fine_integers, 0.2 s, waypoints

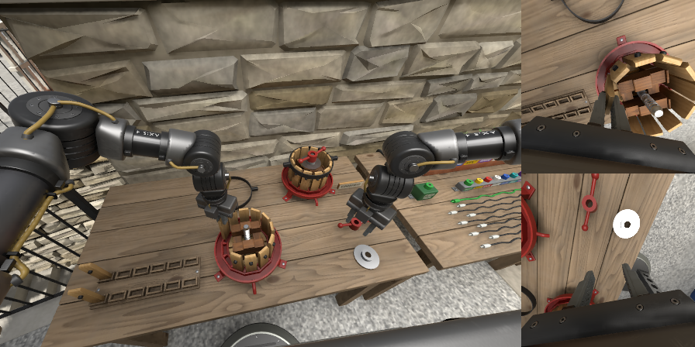R 400 -350 211, 0 1 -100, -83 -56 0, 50. L 477 77 201, 0 0 -100, -44 -90 0, 11. Base. Camera 129 -11 775, 68 -8 -73, -12 -99 0
39991,-35038,21104,-27679,14779,118,4969,47716,7656,20138,-30570,7160,-61,1090,0,0,0

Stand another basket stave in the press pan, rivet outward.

40034,-34941,21123,-27684,14780,116,4969,47716,7656,17538,-30607,7113,-77,0,0,0,-1
